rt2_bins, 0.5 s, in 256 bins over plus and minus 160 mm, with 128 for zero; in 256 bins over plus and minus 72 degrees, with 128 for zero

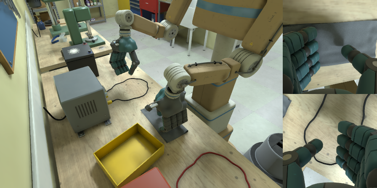R 516 -206 1041, 17 20 -96, 51 -86 -9, 30, tips 0 -29 180, 43 26 183, 14 26 183, -14 26 183, -43 26 183. L 491 128 935, 0 -21 -98, -1 -98 21, 49, tips 0 39 180, 43 -36 183, 14 -36 183, -14 -36 183, -43 -36 183. Camera 823 552 1514, -36 -69 -63, -87 50 -6

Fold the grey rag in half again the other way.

0 128 128 128 128 128 128 206 128 128 128 128 128 128 128 128 128 128 128 128 128 128 128 131 152 123 146 128 128 171 128 128 128 128 128 128 128 126 128 128 128 129 128 128 129
